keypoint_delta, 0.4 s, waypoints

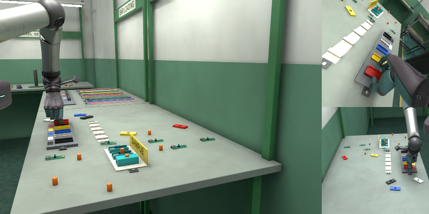R -438 282 1120, 0 99 12, 36 11 -93, 13, tips 17 27 107, 18 66 108, 6 45 63, -10 43 56, -22 42 51. Base. Camera 302, 0 19 98, 100 1 0

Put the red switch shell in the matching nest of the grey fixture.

R495501495518500499510498524t500505497i501491496m500500500r500500500l500500500 B500500500
